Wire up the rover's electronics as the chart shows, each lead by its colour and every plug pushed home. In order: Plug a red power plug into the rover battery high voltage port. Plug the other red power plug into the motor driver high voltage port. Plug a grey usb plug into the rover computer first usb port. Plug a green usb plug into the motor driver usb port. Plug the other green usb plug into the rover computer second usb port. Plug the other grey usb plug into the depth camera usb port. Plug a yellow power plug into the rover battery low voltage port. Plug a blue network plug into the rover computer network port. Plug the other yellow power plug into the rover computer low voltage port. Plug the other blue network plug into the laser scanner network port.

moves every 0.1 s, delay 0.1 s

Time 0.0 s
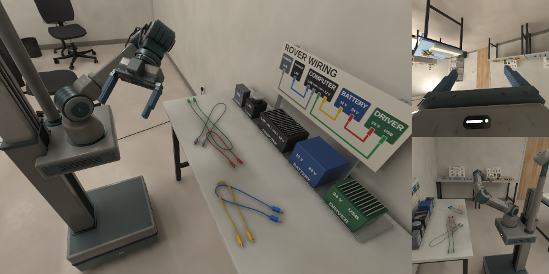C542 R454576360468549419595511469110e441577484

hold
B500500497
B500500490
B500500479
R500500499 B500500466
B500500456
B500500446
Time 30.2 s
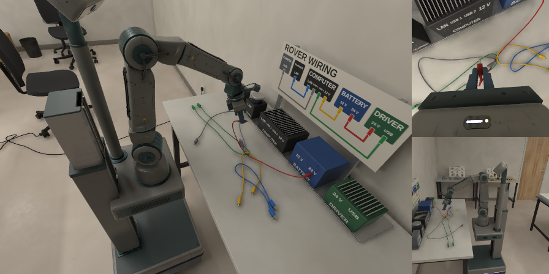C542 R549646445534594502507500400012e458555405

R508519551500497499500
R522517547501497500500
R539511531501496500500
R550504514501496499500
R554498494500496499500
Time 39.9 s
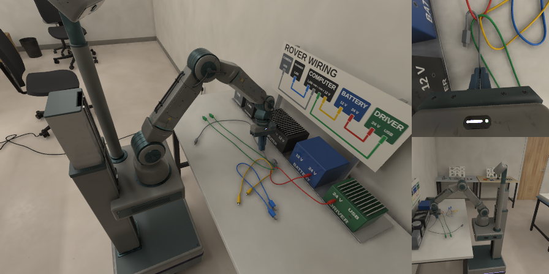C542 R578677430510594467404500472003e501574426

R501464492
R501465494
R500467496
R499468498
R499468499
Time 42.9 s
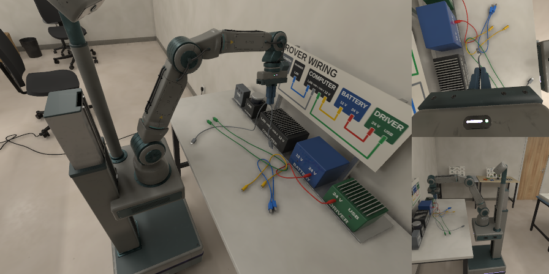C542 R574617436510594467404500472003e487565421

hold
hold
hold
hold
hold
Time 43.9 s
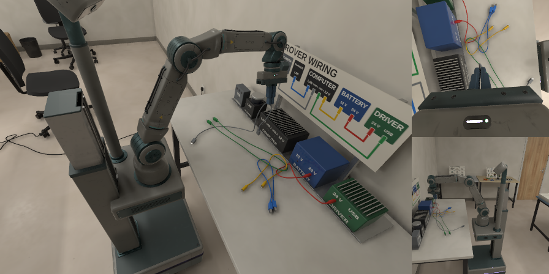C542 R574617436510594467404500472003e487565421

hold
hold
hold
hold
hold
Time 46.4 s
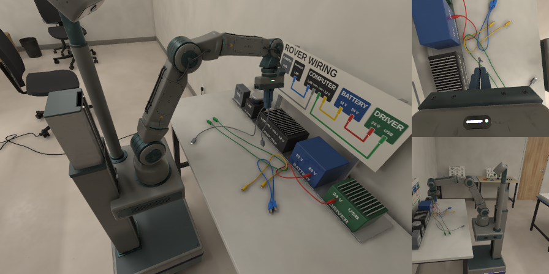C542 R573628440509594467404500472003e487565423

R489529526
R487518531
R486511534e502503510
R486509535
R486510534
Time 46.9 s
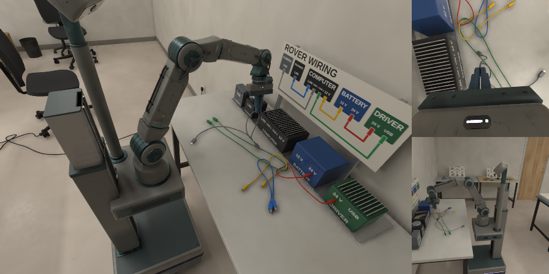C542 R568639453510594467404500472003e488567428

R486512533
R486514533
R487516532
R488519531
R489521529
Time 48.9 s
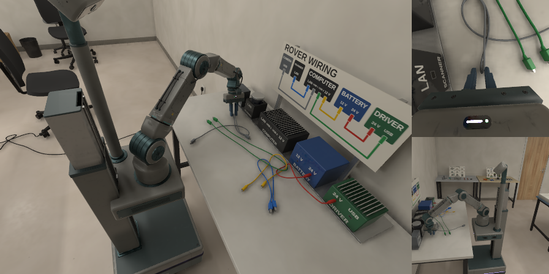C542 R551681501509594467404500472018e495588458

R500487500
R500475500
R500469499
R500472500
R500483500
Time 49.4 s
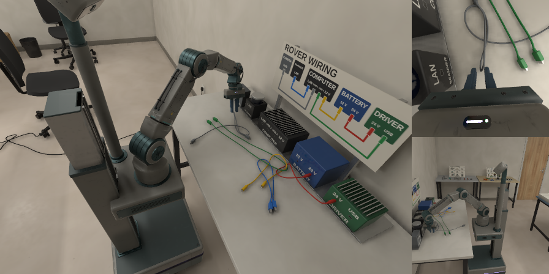C542 R551673501509594467404500472018e493585456

R500493500
hold
hold
R503496488501497497500e497489488
R506492475502495493500
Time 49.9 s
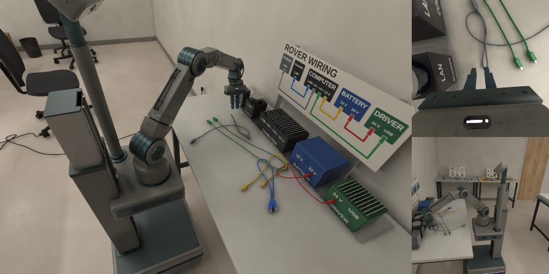C542 R551668499511594468404501471018e492583454

R509487460503492489500
R510486453504490488500
R512489448504489487500
R512493447505489487500
R511502450505490487500
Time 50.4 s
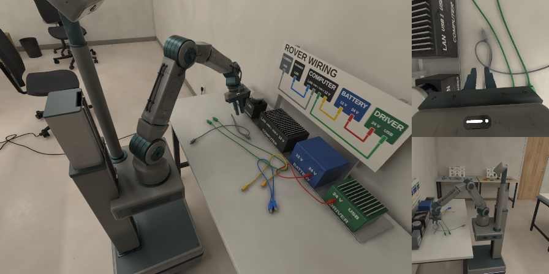C542 R556663476536591478413523456018e480566435

R511509453505490487500
R510517458506491488500
R508521464506491490500
R506521471505492492500
R504517479504494494500
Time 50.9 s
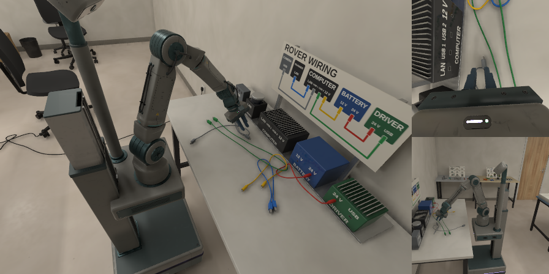C542 R561671455555583493428544446018e474561426

R502510488
R501504496501499499500
hold
R500500500
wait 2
R503504504500499499505
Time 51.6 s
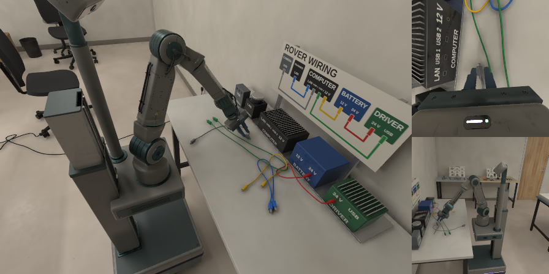C542 R561674452558582497431547445018e473561427

R505509507
R504512507500499500500
R502513503500499500496
R501512501
R502511502
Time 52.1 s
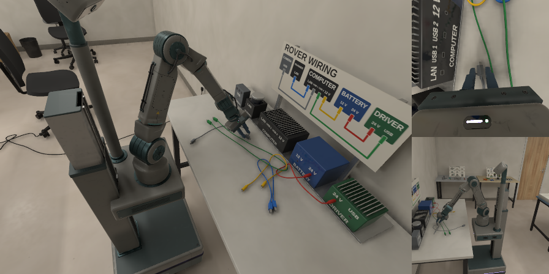C542 R562679455558581498432547444019e476564434

R504506503
R506505504
R507505505499500502500
R507504505497500503500
R508504505495500504500
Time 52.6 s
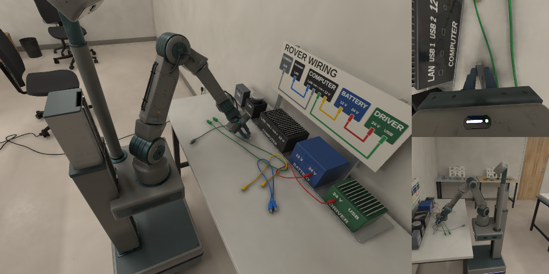C542 R565680457558581498432548444020e477566435

R508502506494500506500
R505503504492500510500
R502504501489500514496
R501504500488500515500
R500505500488500515500
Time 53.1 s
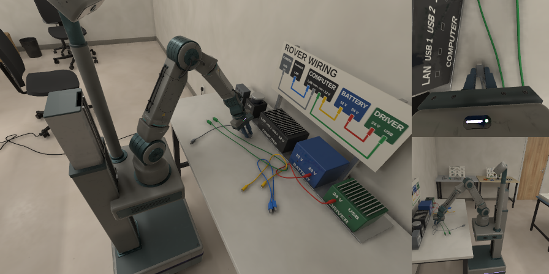C542 R567682458544589485425526439017e490569431

R500505500488500514500
R499506500489500514491
R499505500493500509491
R499505500497500504492
hold
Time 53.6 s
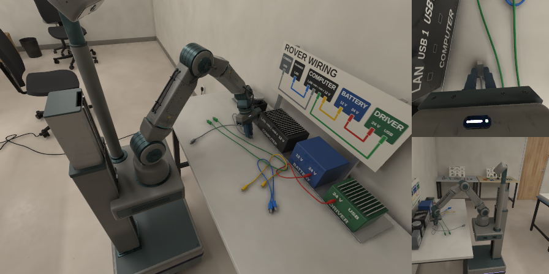C542 R568682458525592471422501437017e497574434

hold
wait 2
R501496499500491500500
R502488499500482501500
R505482497500473500500e491486476
R508481496500467500500e491485472
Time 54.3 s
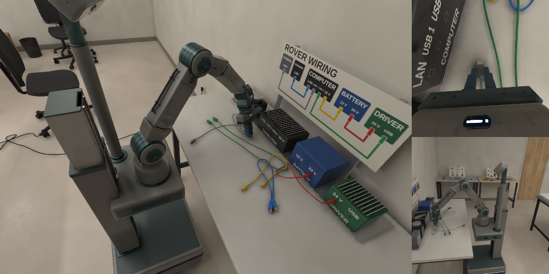C542 R568679458529592474434500425017e495571429

R509484494500464500500
R509486495501464500500
R510488495501464500500
R511489495500464500500
R512492497500464500500
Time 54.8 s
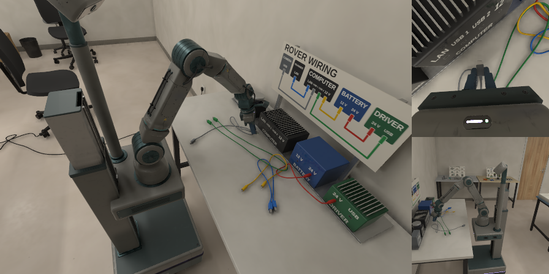C542 R573672456538592497491500400017e492566415

R513495500500467500500
R516501503500474500500
R517506506500482500500
R512506505500491500500
hold
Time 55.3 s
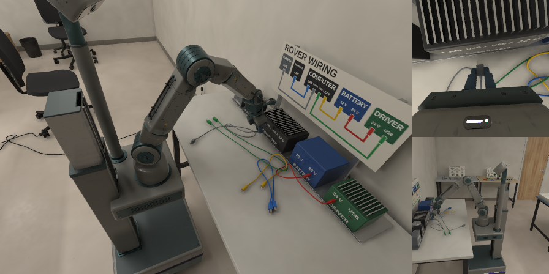C542 R579671456536592513534500406017e498568407

R500499501
hold
hold
hold
R506499502501499498500
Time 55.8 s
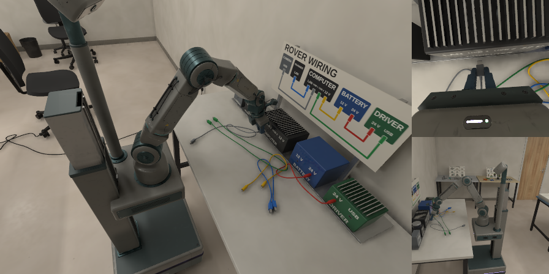C542 R581671457536592514537500407017e499569407

R512499505502499496500
R513499505
R510500504
R508500503
R509500504
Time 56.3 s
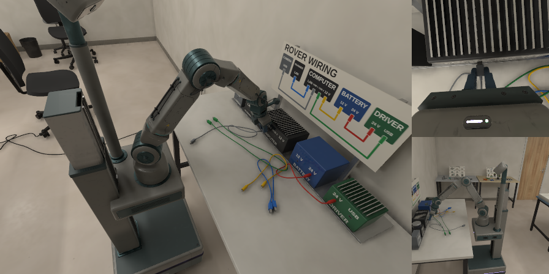C542 R585671458539591516537500407017e501570407

hold
R507501503
hold
hold
hold
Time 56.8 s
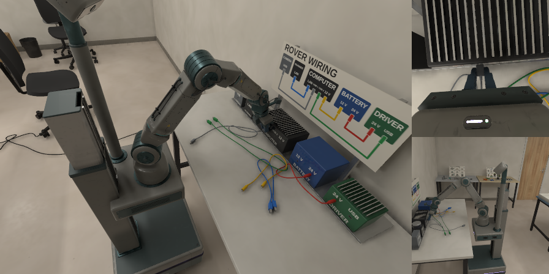C542 R587671459538591516537500407017e503571407

R507501503
R511501504
R511501505
R511501505
hold
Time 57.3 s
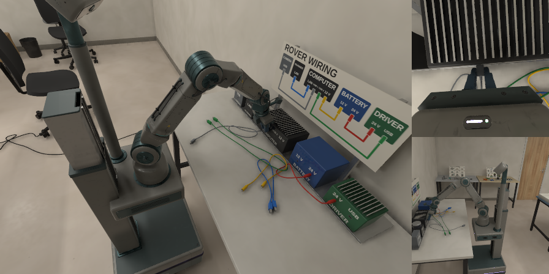C542 R587671459537592515537500407017e504572408

hold
R506501503503500494500
R501502501504500492500
R503502501503500493500
R505501502
R508501504
R510501505
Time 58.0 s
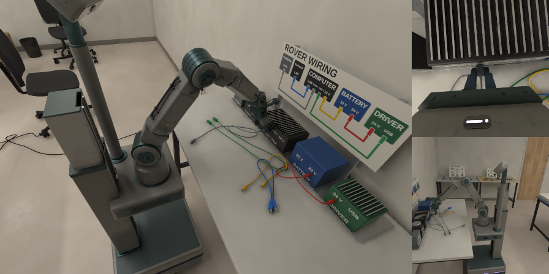C542 R586671459542589517537500407017e501570408

R511501505
hold
hold
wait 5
R505501502
R501501500
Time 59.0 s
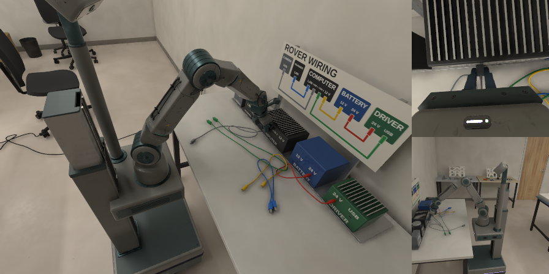C542 R586671459541590516537500407017e501570408

R499501500
R499501500500500499512
hold
hold
hold
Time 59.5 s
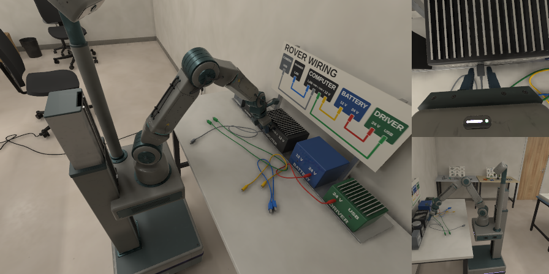C542 R586671459543589517537500407029e500569409

R499498499
R493488498500498499500
R484479498499494499494
R471479503497483497500e478486482
R460486509495472496500
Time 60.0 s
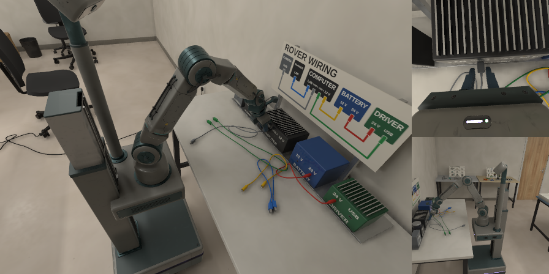C542 R583667459544588518540499408023e496567407

R455493513494466494500
R453496514494464493497
R453500515495463493500
R453502514496463492500
R453503514498463492500
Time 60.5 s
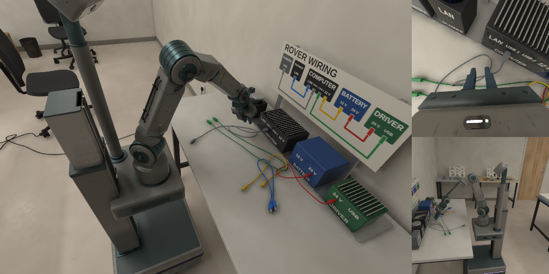C542 R559663466537586535585483451020e484561395

R452504515499463492500
R453505514500464492500
R453506514502463492500
R452507514503463492500
R453508513504463492500e533526463
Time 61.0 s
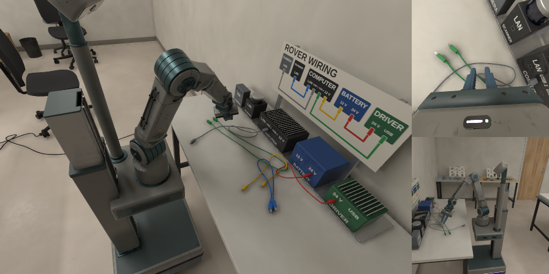C542 R535665473522582554594468511020e489566379

R453512514505464492500e540532469
R456515512505465494500e544537475
R463515510505470495500e540535483
R473512507504478497500
R485507503502488498500
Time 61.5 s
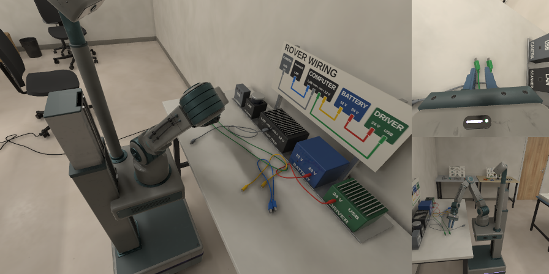C542 R513672480496576565568454557020e507581367

hold
R499500500500499500500
hold
hold
hold
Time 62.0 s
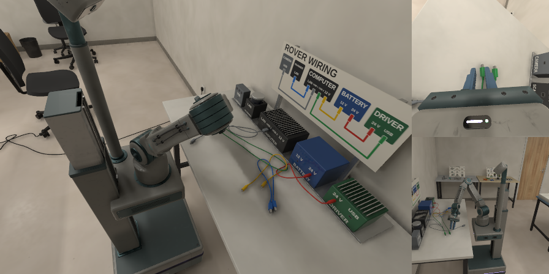C542 R511673480492575566563453561020e509583367

R504504503500501500500
R508509505500502500500
R507512505
R504512503
R502512501
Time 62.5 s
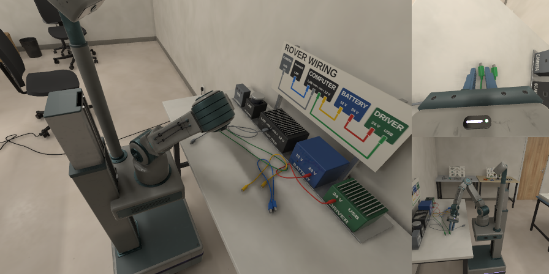C542 R513676482493575566564453560020e511583371

R502511502
R504507503
R505504505
R507504506499500501500
R506504505497500503500
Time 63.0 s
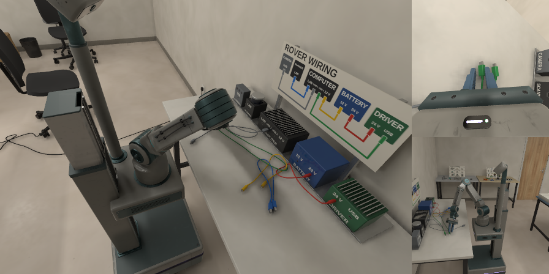C542 R515679484494574566564452560020e513584374

R506504506495500505500
R506502507493500506500
R505503506491500509500
R502503503488500512497
R501504501487500514500
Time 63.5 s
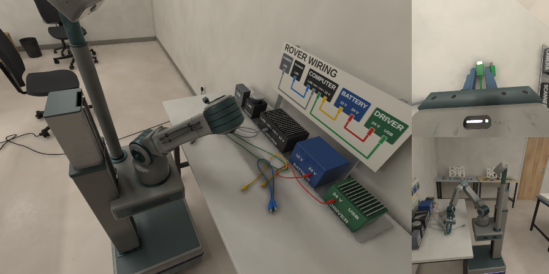C542 R518681486484580557569467565020e522592376

R500504501487500514500
R500504500487500513497
R499504500488500512500
R499503500492500508491
R499503500497500503491
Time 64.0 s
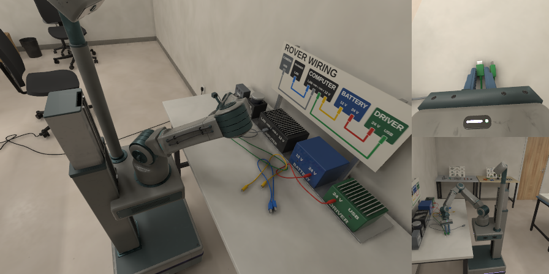C542 R518682486466585541573496568018e528598381

R499503500500501500492
hold
hold
hold
hold
R500489499499501500500
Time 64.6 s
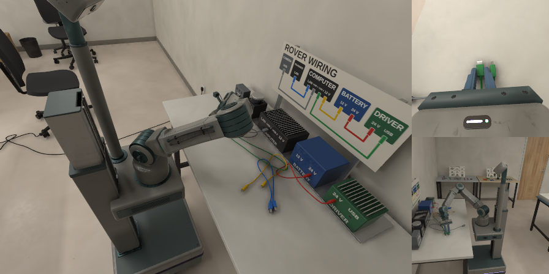C542 R518682486465585539574499568017e529599382

R502475496499504500500
R508462488500508500500
R515458477500512500500
R520456471500513500500
R520456469500514500500e469483463
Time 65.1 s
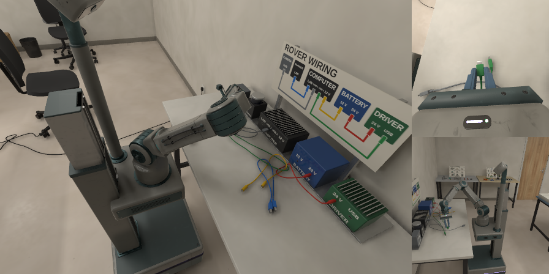C542 R523664478471585543583500556017e517589371

R521458468500514501500e469486465
R523459467500514501500
R525462466500514500500
R528466464500514500500
R531471461500514500500
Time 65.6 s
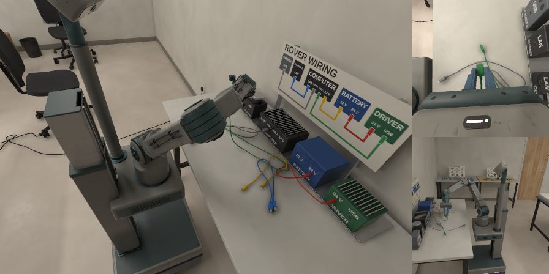C542 R534645462482585549593500536017e504583359

R533475460500514500500
R534478459500514500500
R536480459500514500500
R537482459500514500500
R536482459500514500500
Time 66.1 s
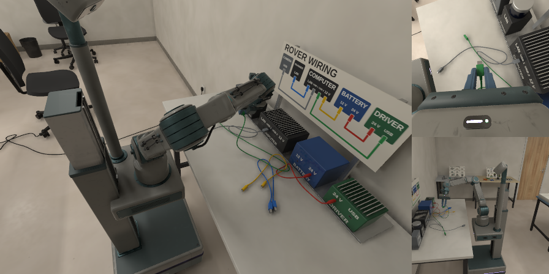C542 R553632439495585553600500509017e490581348

R536482458500514500500
R537482457499514500500
R537484457499514500500
R536487456500514500500e500503495
R536491454500515500500e501505494
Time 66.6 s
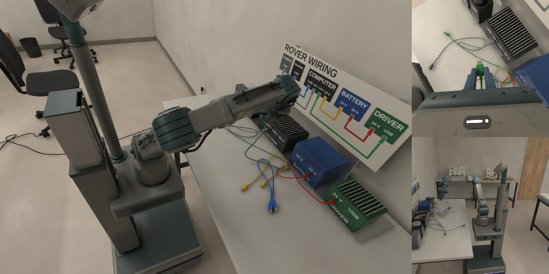C542 R571624416508585552599500484017e488581346

R536495453500515500500e503506495
R535499453499515499500e504506496
R534502453499515499500
R533506451500515500500
R532509451500515500500
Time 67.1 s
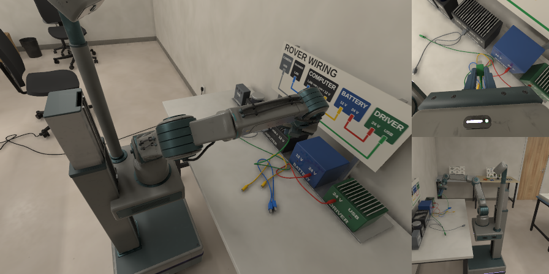C542 R588623392521585548591500459017e490585343

R531513451500514500500
R530515452499514499500
R530517452499514499500e512516493
R529516452500514499500
R529517452500514500500
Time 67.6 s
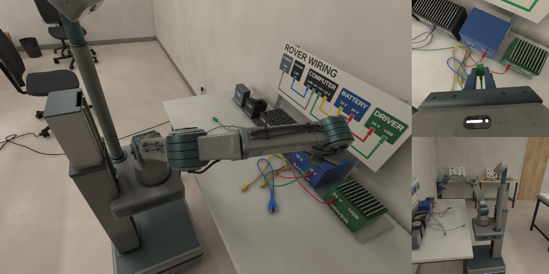C542 R601630369532585542580500440017e495590341

R529518451500515500500
R528521454499515500500
R527525456499515500500
R524532463499515499500
R520540471500515499500e508519492
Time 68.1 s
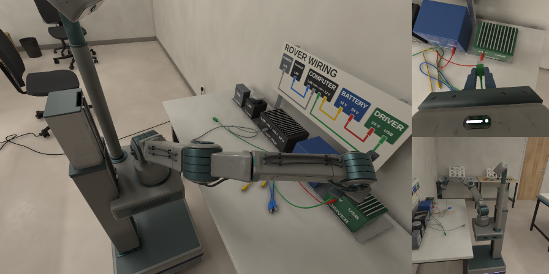C542 R615641345541585533562501421017e504600339

R514546480500515500500e502516490
R510549487500514500500
R510547494499512500500
R512542498500509500500
R516530503500506500500
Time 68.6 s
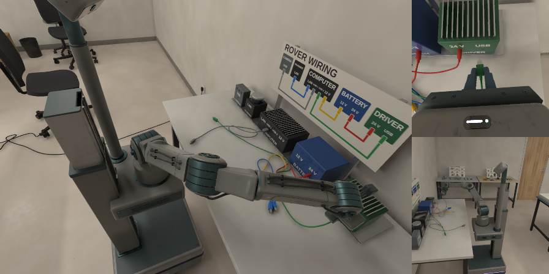C542 R622665336548585522541500409017e506608336

R517518506500504499500
R512507505
R505502502
hold
hold
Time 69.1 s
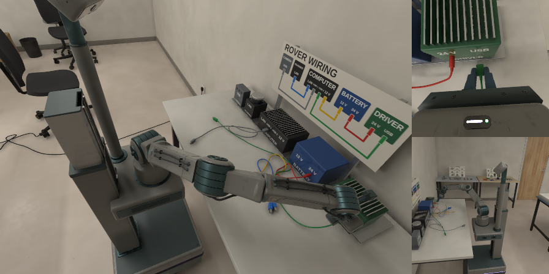C542 R628671338549585520537500407017e512613338

hold
R506499501
R512499502500500499500
R515500503
R512499503500500499500
R510499504500500499500
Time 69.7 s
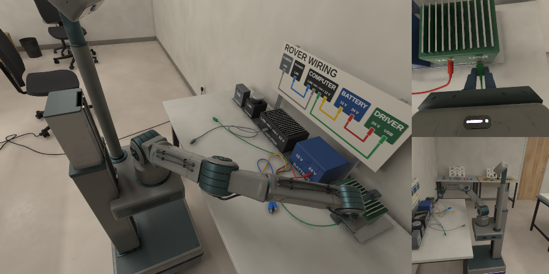C542 R632671338550584520537500407017e515615340

R511500505
R513500505
R514500505
R512500505
hold
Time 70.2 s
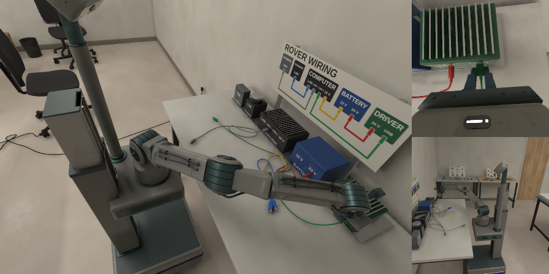C542 R634671340548585520537501407017e519618343

hold
R506501502502500494500
R502501500503500491500
R503501501
R506500503
R509500504
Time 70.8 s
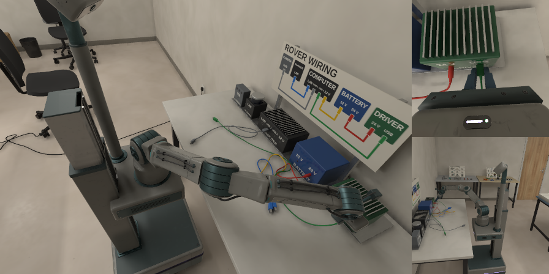C542 R634671340553582521537500407017e516616340

R511500504
R511500504
R511500504
R511500504500501496500
hold
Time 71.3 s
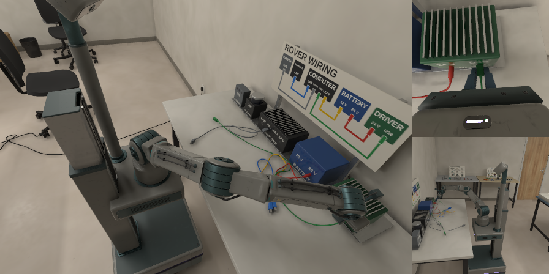C542 R634671339552583522538501407017e517617341

R511500504
hold
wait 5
R503500502
R495500498e486495487
R487500496
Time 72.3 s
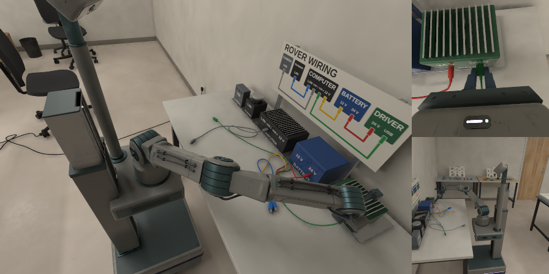C542 R634671340553582521537500407017e515616339

R482500495
R483500495
R491499497
R499501498
hold
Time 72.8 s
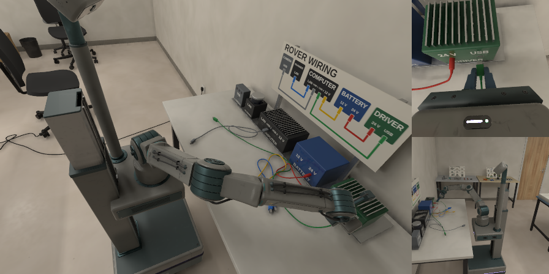C542 R629671338555581521537499407017e510613335

hold
R500500501
R500499502
hold
R500500501
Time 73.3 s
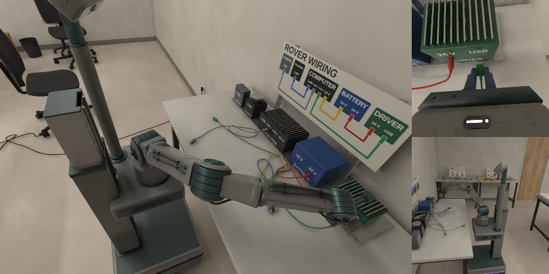C542 R629671338555581521537499407017e510613335

hold
R503500501500500502500
R508499503498500504500
R511499505497500505500
R511498505
R509499503
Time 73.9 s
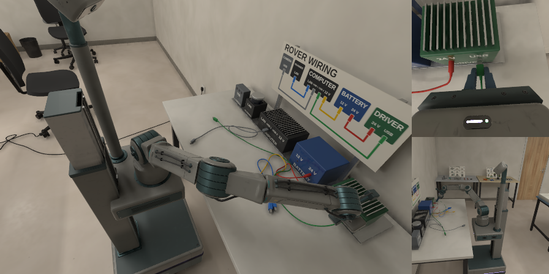C542 R631671339551584520537499407017e514615339

R509499504
R509500504
R508500504
hold
R507500504
